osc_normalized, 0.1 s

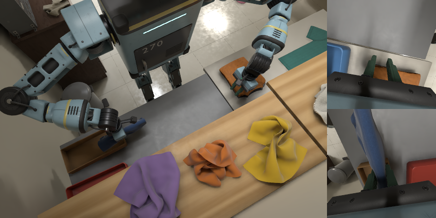R 274 -338 130, 0 -1 -100, 100 0 0, 22. L 343 263 107, -1 -26 -97, -100 1 1, 28. Base. Camera 610 -234 1045, -35 13 -93, 47 88 -6

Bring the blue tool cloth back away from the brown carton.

[0.007, 0.081, -0.007, 0.000, 0.000, 0.000, 0.67, 0.000, 0.000, 0.000, 0.000, 0.000, 0.000, 0.49, 0.000, 0.000, 0.000]
